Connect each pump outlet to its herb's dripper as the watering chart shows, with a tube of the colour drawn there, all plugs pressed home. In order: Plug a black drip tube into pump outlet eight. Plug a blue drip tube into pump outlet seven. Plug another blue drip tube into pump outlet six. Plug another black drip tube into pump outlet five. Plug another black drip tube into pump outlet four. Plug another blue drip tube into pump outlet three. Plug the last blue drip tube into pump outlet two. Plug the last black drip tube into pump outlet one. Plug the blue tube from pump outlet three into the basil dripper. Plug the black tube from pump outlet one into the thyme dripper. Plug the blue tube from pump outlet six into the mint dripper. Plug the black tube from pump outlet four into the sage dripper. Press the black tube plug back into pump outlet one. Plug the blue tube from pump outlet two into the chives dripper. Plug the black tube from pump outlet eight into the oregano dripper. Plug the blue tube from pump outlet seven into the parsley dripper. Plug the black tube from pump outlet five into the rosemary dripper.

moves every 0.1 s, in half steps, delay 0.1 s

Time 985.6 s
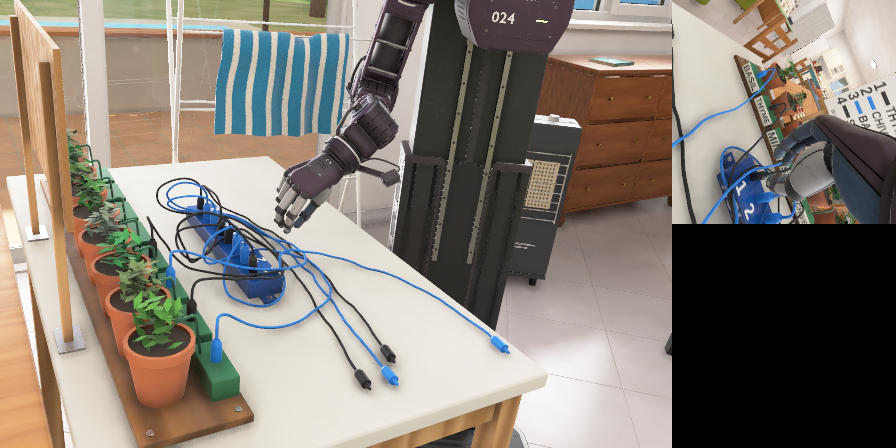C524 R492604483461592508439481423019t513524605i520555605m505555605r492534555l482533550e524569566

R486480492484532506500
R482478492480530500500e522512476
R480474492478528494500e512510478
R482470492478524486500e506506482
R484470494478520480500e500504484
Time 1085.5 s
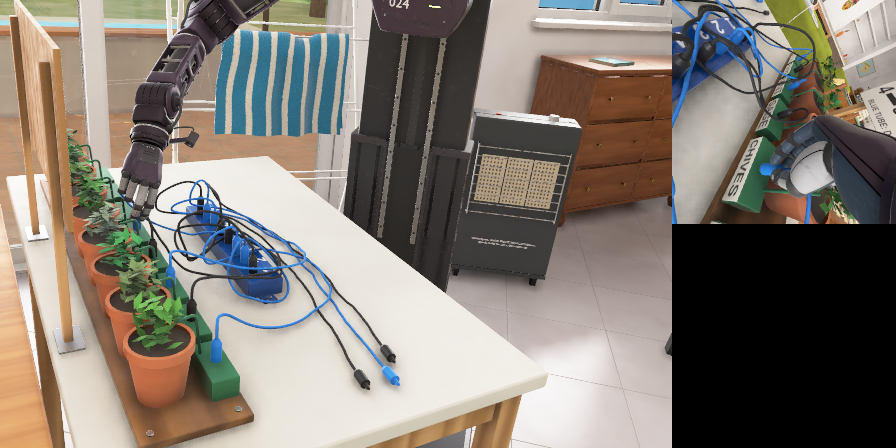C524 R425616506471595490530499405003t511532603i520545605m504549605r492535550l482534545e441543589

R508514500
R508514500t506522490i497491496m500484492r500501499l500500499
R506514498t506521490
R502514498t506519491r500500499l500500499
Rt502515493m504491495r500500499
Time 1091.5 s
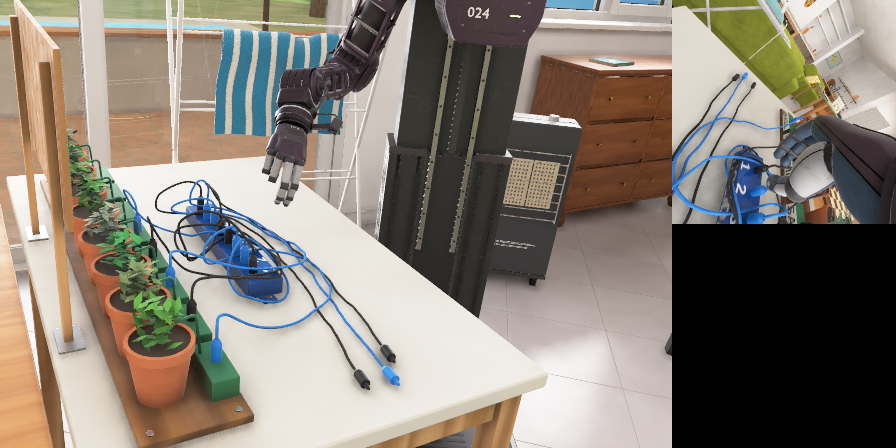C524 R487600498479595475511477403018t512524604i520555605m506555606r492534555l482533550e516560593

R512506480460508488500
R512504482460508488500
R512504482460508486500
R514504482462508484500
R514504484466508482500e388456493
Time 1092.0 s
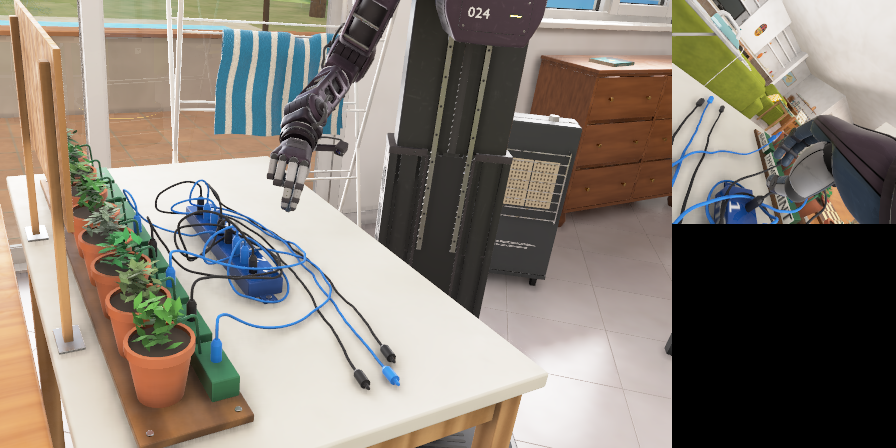C524 R490601493487585448501448415018t512524604i520555605m506555606r492534555l482533550e512557596

R514504484468510482500e394464477
R520502482468510478500e426484467
R522502480470510474500
R528500476474512472500
R532500474482514470500
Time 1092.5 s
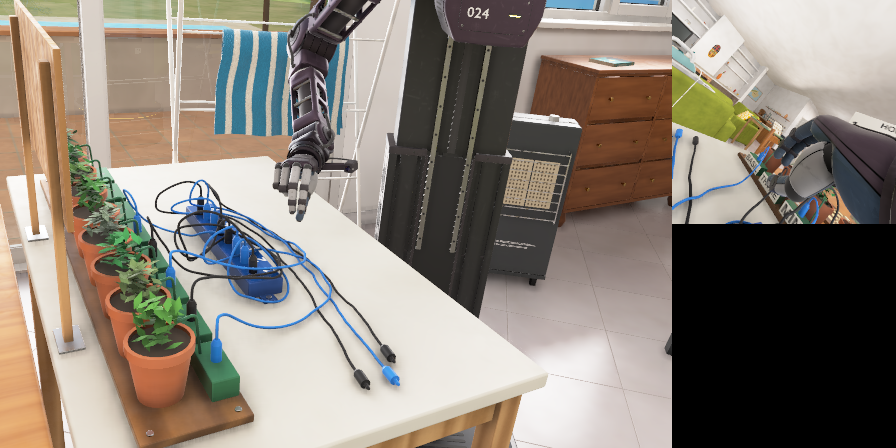C524 R495602489496569428482429432018t512524604i520555605m506555606r492534555l482533550e492551591

R536500470492518466500
R536500468502522466500
R532500468510524470500
R530498472514522476500e644546497
R526496476512516482500e610530489
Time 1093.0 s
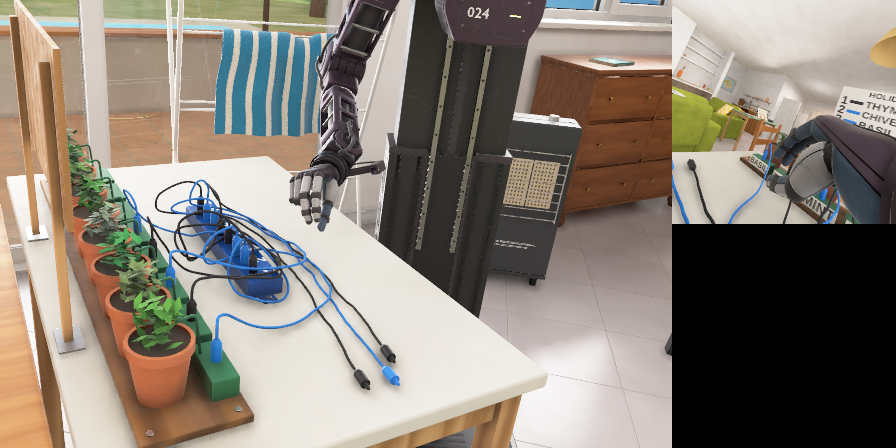C524 R503602481501570428449439439018t512524604i520555605m506555606r492534555l482533550e516563589

R522494478510512488500e550516484
R518498476516514488500e482510480
R520502472522518486500e444512468
R526506466528520484500e442516450
R528506460530524484500e469526432
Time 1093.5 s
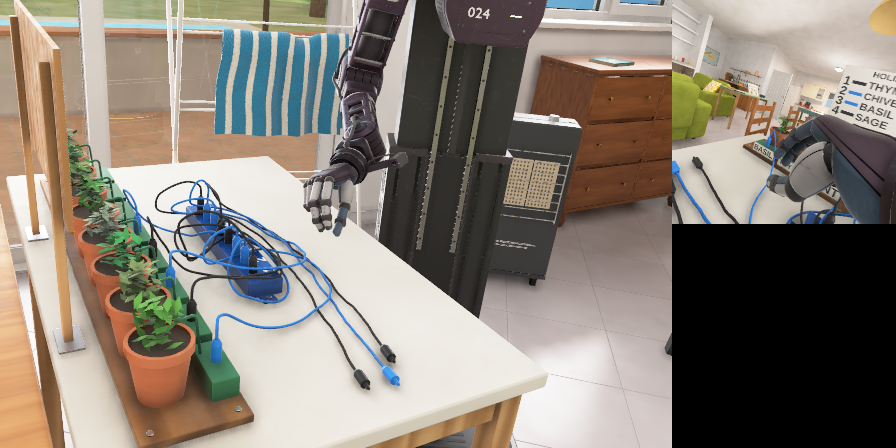C524 R508602476501578437436452440018t512524604i520555605m506555606r492534555l482533550e518566585

R528508452532524486500e487532416
R524508446532524488500e501532404
R518512438532526490500e513530390
R517516426532526490500e531528376
R513524412530526492500e545520364
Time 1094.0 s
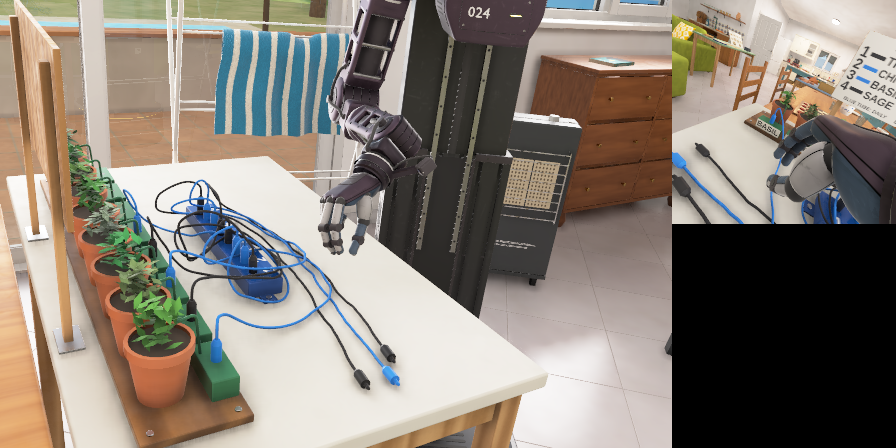C524 R514605461499593462418478448018t512524604i520555605m506555606r492534555l482533550e517575556

R509532400530526492500e551506354
R511540396528524494500e549490354
R515548402524520496500
R519548424518514498500
R518542446512510498500
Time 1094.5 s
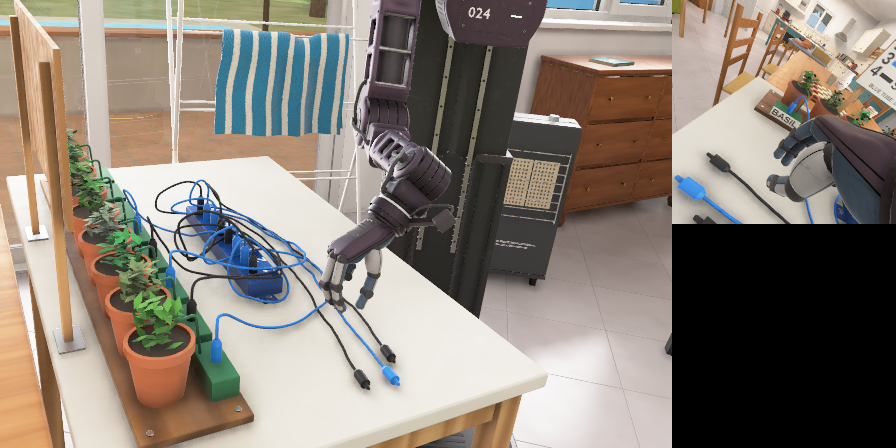C524 R516615440499598483409492460018t512524604i520555605m506555606r492534555l482533550e526574528

R516534468506506500500
R510528480502504500500
R508518490
hold
hold
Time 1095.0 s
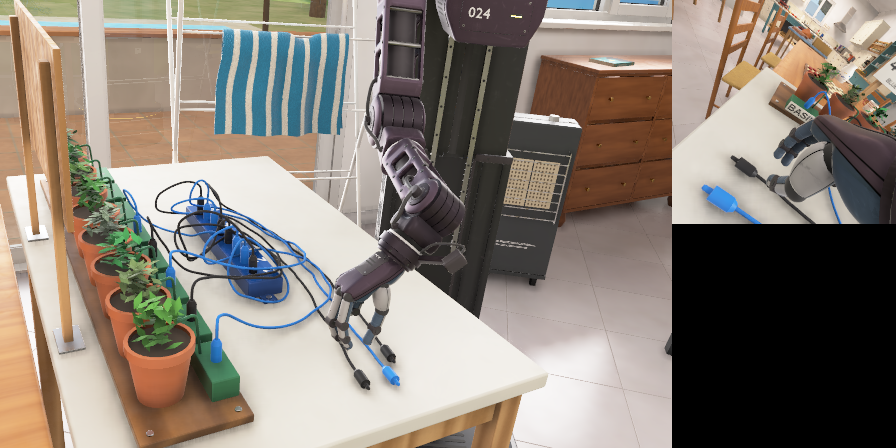C524 R519622433499599487407494464018t512524604i520555605m506555606r492534555l482533550e531569514

hold
hold
hold
R500498502
hold
R500500502
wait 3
R506506490
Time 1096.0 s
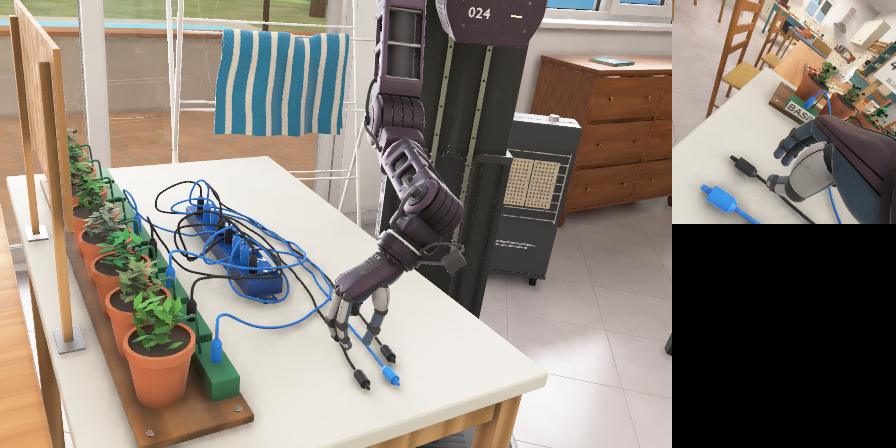C524 R518623433499599487407494464018t512524604i520555605m506555606r492534555l482533550e531569515

R512516478
R516526468
R514530468e504470448
R510532480e498474456
R504530492500502500500e498480470
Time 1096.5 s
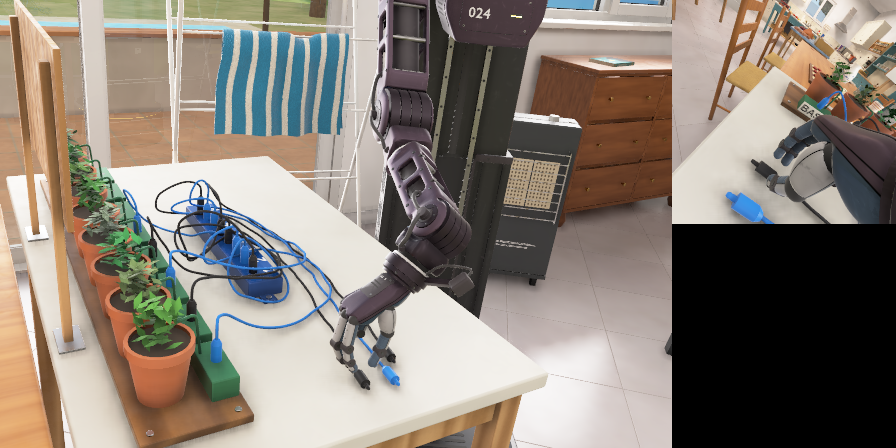C524 R521628427499599487407494464018t512524604i520555605m506555606r492534555l482533550e533565507

R502524500e502488482
R502514500e502492488
R502506500e502494494
R502504502e500498498
Rm500500499e500500502
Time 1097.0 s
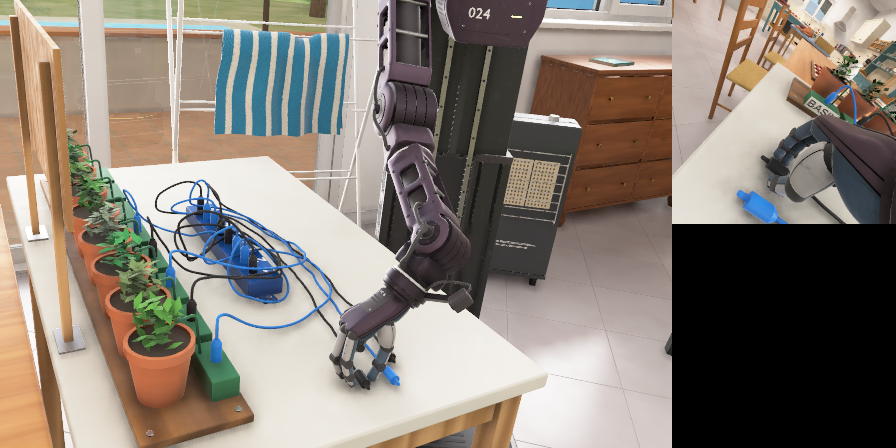C524 R521632426499599487407494464018t512524604i520555605m506555606r492534555l482533550e533561502

hold
Rt501499501
Rt501503500i500496500m500496500
hold
Rt501500500i500499500m500501500
Rt501506499i500499499m500499499r500500499
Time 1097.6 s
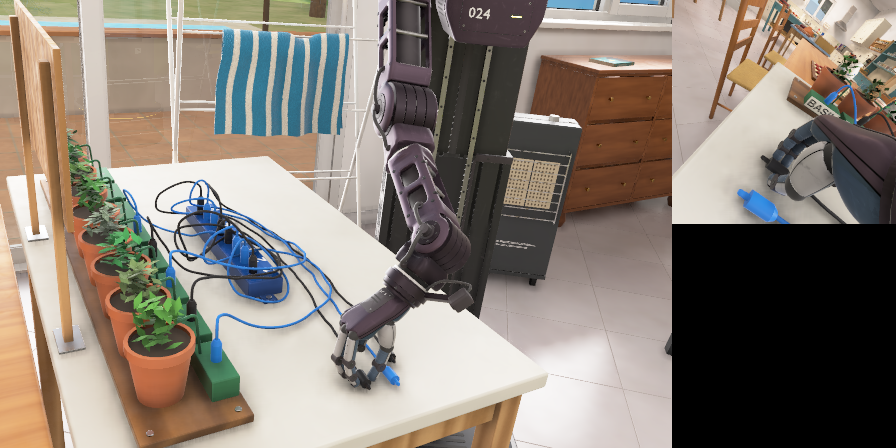C524 R521632426499599487407494464014t512525604i520552605m506552605r492534555l482533550e533562502

Rt502512497i499496499m499496499r500500498l500500498
Rt502517495i499493498m499493498r500500497
Ri499493498l501500498
Ri499492497m500493497r500500498l501501498
Rr500500498
